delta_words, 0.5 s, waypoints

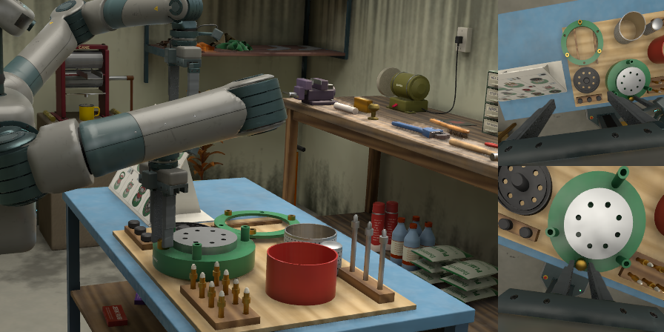R -171 561 1709, 0 100 0, 62 0 -79, 33. L -155 321 2000, 0 100 0, 40 0 -92, 128. Base. Camera 646, 1 22 98, 100 -4 0

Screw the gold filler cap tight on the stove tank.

R right 0 ccw 11 close 8 L right 0 B500500500
